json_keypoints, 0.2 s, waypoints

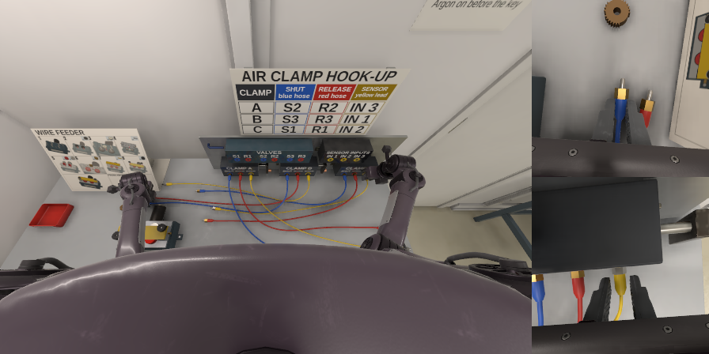R 522 -471 62, 28 0 -96, -1 -100 0, 22. L 421 537 15, -1 30 -95, 100 5 0, 12. Base. Head 0 60. Camera 121 -1 778, 50 0 -87, 0 -100 0
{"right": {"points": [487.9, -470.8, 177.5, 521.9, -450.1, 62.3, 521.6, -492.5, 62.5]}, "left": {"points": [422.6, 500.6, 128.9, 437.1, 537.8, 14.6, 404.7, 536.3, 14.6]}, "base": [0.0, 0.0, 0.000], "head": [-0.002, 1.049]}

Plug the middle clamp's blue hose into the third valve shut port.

{"right": {"points": [482.9, -468.4, 189.8, 517.2, -448.4, 74.6, 516.2, -490.8, 74.8]}, "left": {"points": [422.6, 500.3, 140.9, 431.3, 537.1, 26.5, 411.3, 536.4, 26.6]}, "head": [-0.004, 1.046]}
